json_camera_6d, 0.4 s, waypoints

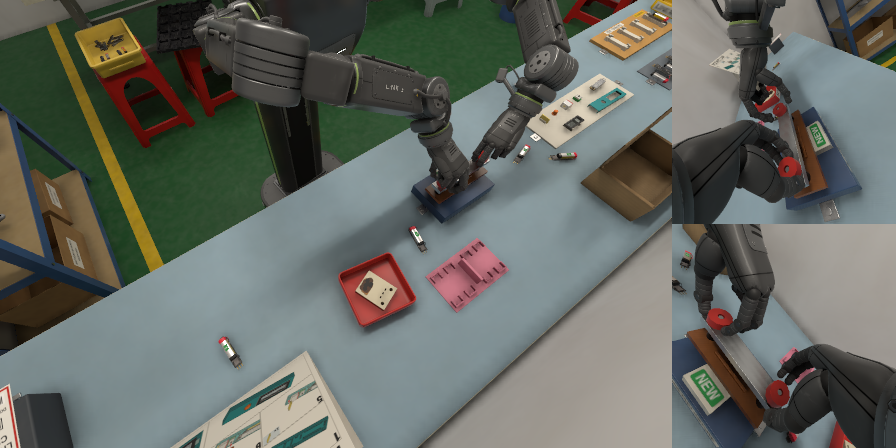R 243 -99 695, 1 46 89, 74 60 -32, 40, tips 12 13 104, 20 66 105, 5 65 105, -8 34 56, -18 33 50. L 345 -162 727, 1 46 89, 66 -67 34, 24, tips 17 -21 105, 21 -57 105, 4 -57 105, -8 -36 47, -18 -36 42. Base. Camera 675, -1 -46 -89
{"right": {"position": [0.243, -0.099, 0.695], "rotation": [0.677, -0.659, 0.329, 0.736, 0.597, -0.318], "gripper": 0.040, "thumb": [0.012, 0.013, 0.104], "index": [0.020, 0.066, 0.105], "middle": [0.005, 0.065, 0.105], "ring": [-0.008, 0.034, 0.056], "little": [-0.018, 0.033, 0.050]}, "left": {"position": [0.345, -0.162, 0.727], "rotation": [-0.754, -0.580, 0.309, 0.657, -0.673, 0.340], "gripper": 0.024, "thumb": [0.017, -0.021, 0.105], "index": [0.021, -0.057, 0.105], "middle": [0.004, -0.057, 0.105], "ring": [-0.008, -0.036, 0.047], "little": [-0.018, -0.036, 0.042]}, "base": [0.000, 0.000, 0.000]}

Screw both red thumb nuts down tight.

{"right": {"position": [0.243, -0.104, 0.685], "rotation": [0.680, -0.655, 0.328, 0.733, 0.601, -0.319], "gripper": 0.040, "thumb": [0.013, 0.013, 0.104], "index": [0.020, 0.066, 0.105], "middle": [0.005, 0.065, 0.105], "ring": [-0.008, 0.034, 0.055], "little": [-0.018, 0.033, 0.050]}, "left": {"position": [0.346, -0.167, 0.717], "rotation": [-0.749, -0.584, 0.312, 0.662, -0.669, 0.338], "gripper": 0.041, "thumb": [0.014, -0.010, 0.104], "index": [0.020, -0.066, 0.105], "middle": [0.005, -0.066, 0.105], "ring": [-0.009, -0.035, 0.047], "little": [-0.018, -0.034, 0.044]}, "base": [0.000, 0.000, 0.000]}
